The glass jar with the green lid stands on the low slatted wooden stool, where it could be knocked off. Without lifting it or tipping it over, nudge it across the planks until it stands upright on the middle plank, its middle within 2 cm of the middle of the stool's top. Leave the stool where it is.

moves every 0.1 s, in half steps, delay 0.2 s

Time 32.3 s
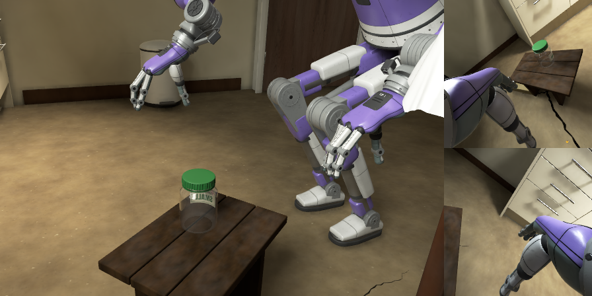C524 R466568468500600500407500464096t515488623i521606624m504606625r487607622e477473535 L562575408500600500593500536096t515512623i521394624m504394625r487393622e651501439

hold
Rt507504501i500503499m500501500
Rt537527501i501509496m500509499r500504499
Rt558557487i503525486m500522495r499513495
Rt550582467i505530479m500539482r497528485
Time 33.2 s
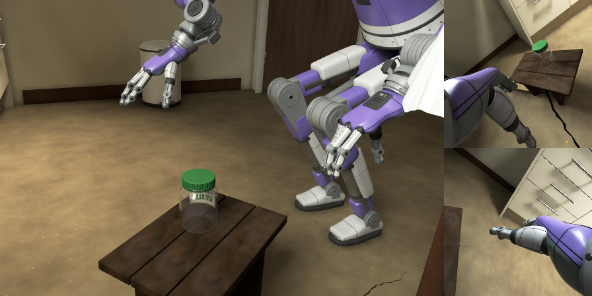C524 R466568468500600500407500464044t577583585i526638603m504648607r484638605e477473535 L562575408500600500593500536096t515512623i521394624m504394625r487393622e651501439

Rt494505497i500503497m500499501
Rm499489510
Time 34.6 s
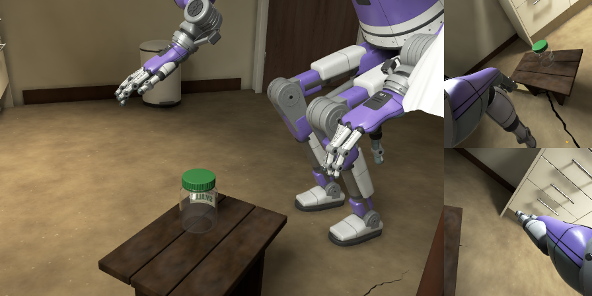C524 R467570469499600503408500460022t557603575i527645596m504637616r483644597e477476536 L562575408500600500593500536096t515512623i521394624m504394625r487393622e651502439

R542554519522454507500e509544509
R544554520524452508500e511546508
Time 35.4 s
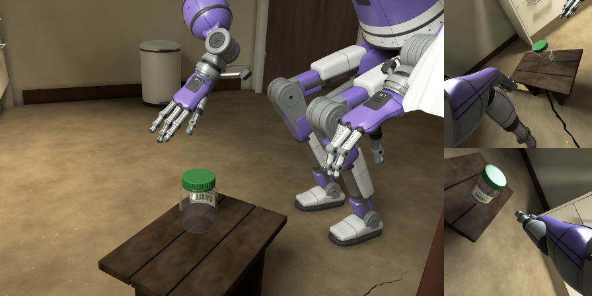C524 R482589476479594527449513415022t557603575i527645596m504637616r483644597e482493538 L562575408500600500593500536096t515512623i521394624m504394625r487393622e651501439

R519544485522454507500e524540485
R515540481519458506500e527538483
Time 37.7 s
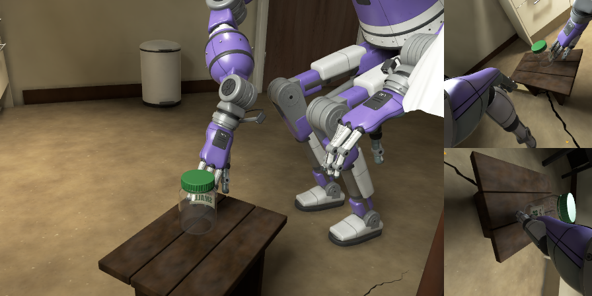C524 R492611455458585532492532406022t557603575i527644596m504637616r483644598e506517520 L562575408500600500593500536096t515512623i521394624m504394625r487393622e651501439

R508500473e527508479
R505500479e517502482
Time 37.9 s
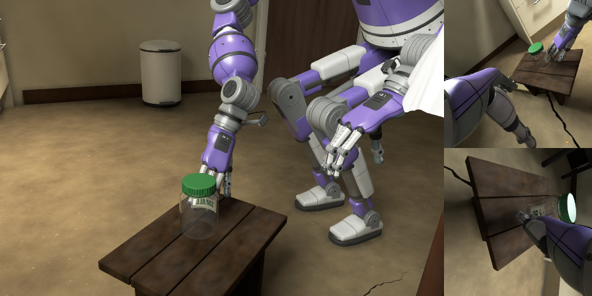C524 R493611451458585532492532406022t557603575i527644596m504637616r483644598e509518518 L562575408500600500593500536096t515512623i521394624m504394625r487393622e651501439

R502500487
hold
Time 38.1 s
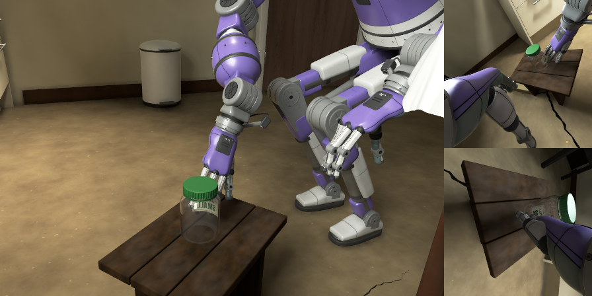C524 R493611448458585532492532406022t557603575i527645596m504637616r483644598e511518516 L562575408500600500593500536096t515512623i521394624m504394625r487393622e651501439

hold
hold
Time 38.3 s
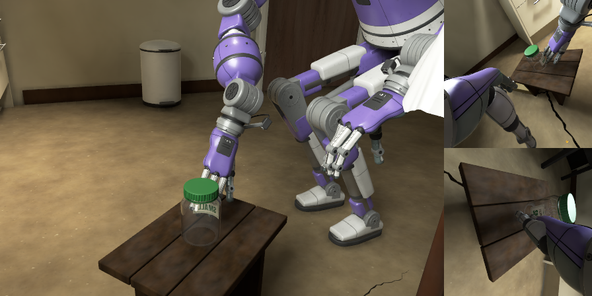C524 R494611447458585532492532406022t557603575i527645596m504637616r483644598e512518515 L562575408500600500593500536096t515512623i521394624m504394625r487393622e651501439

R498496513
R498490526r500501499e476506535
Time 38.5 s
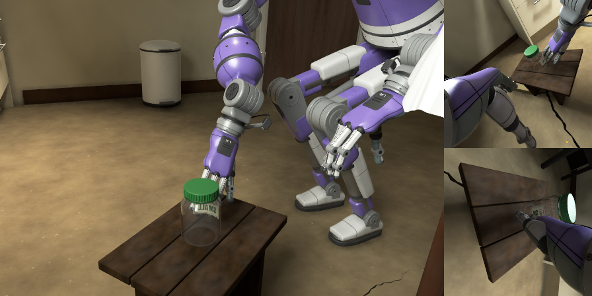C524 R494611447458585532492532406022t557603575i527645596m504637616r483644598e512518515 L562575408500600500593500536096t515512623i521394624m504394625r487393622e651501439

R495476541e461502555
R496460548e444486557
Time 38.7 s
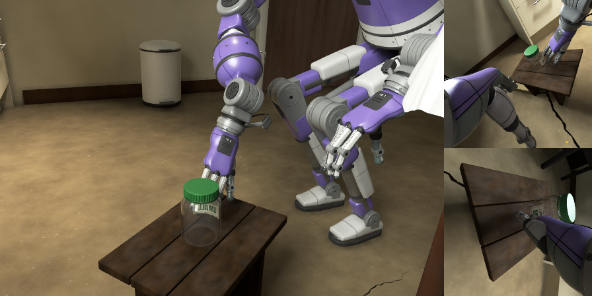C524 R493610450458585532492532405022t557603575i527645596m504637616r483644598e509519519 L562575408500600500593500536096t515512623i521394624m504394625r487393622e651501439

R494434548e423454547
R497416547e417430535
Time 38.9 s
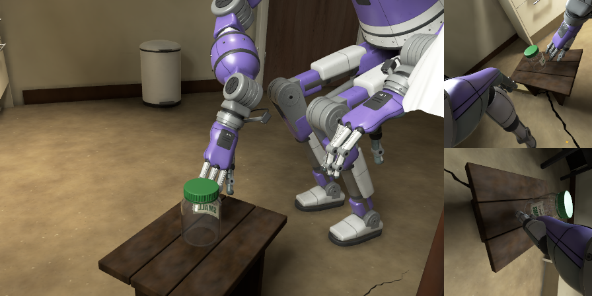C524 R493606454458585532492531405022t557603575i527645596m504637616r483645597e504518525 L562575408500600500593500536096t515512623i521394624m504394625r487393622e651501439

R499402541e426426530
R503402535
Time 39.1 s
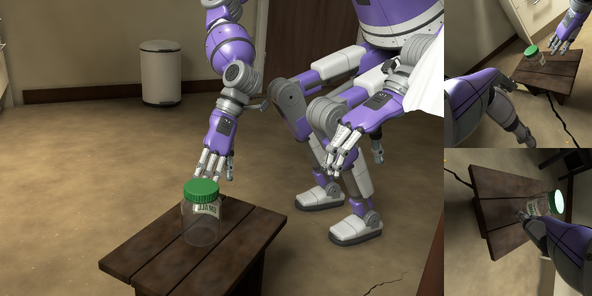C524 R493597459457585531493531405022t557603575i527645596m504637616r483645597e495511529 L562575408500600500593500536096t515512623i521394624m504394625r487393622e651501439

R506406528
R507418521
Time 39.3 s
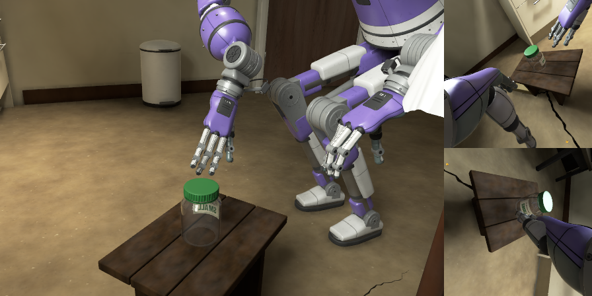C524 R493588462457585531493531405022t557603575i527645596m504637616r483645597e489505533 L562575408500600500593500536096t515512623i521394624m504394625r487393622e651501439

R507438517
R505456513
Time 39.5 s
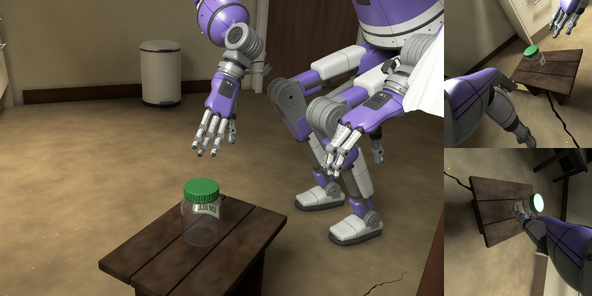C524 R494579465457585531493531405022t557603575i527645596m504637616r483645597e486500535 L562575408500600500593500536096t515512623i521394624m504394625r487393622e651501439

R504478507
hold
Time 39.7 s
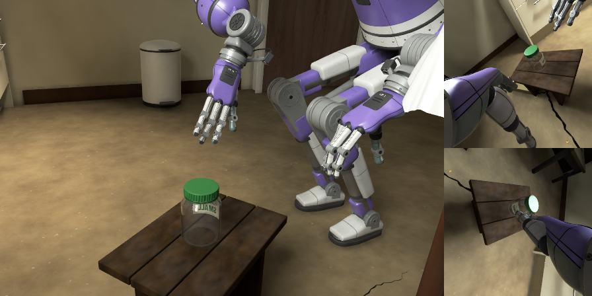C524 R494574466458585531493531405022t557603575i527645596m504637616r483645597e484498536 L562575408500600500593500536096t515512623i521394624m504394625r487393622e651501439

R500500500
hold
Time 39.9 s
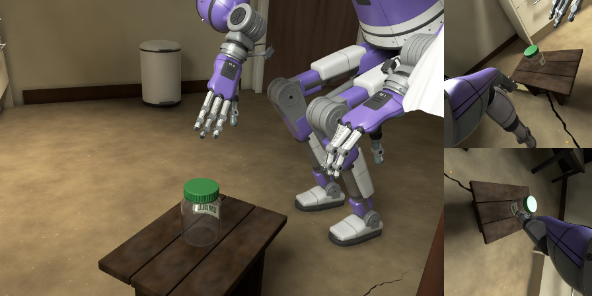C524 R495573467458585532492532405022t557603575i527645596m504637616r483645597e484497537 L562575408500600500593500536096t515512623i521394624m504394625r487393622e651501439

hold
hold
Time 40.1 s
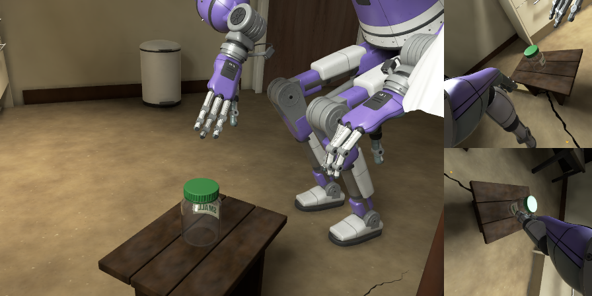C524 R495573467458585532492532405022t557603575i527645596m504637616r483645597e484497536 L562575408500600500593500536096t515512623i521394624m504394625r487393622e651501439

hold
hold
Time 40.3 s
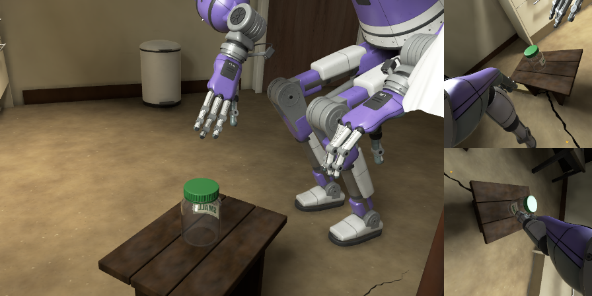C524 R495573467458585532492532406022t557603575i527645596m504637616r483645597e484497536 L562575408500600500593500536096t515512623i521394624m504394625r487393622e651501439

hold
hold
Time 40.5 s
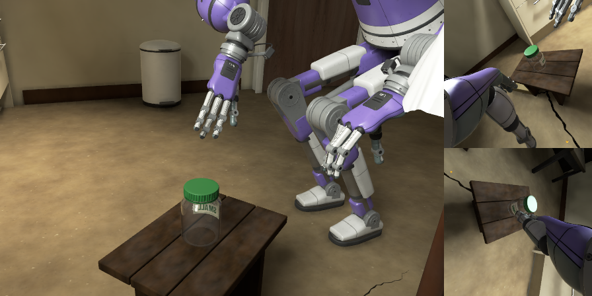C524 R495573467458585532492532406022t557603575i527645596m504637616r483645597e484497536 L562575408500600500593500536096t515512623i521394624m504394625r487393622e651501439

done
